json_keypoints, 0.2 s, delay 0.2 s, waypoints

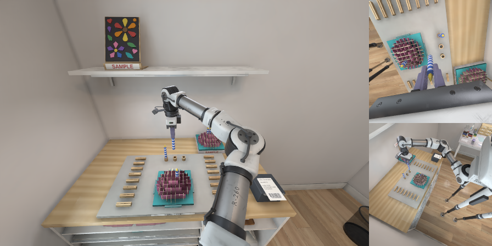R 811 39 273, 1 -1 -100, 100 0 1, 15. Base. Camera 261 -3 653, 87 -3 -49, -4 -100 0
{"arm": {"points": [809.3, 39.3, 393.0, 793.1, 38.7, 272.8, 828.2, 38.7, 273.2]}, "base": [0.0, 0.0, 0.000]}

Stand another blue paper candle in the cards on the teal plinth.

{"arm": {"points": [706.8, 34.7, 397.0, 691.2, 34.0, 277.0, 723.7, 34.1, 277.1]}, "base": [0.1, 0.1, 0.000]}
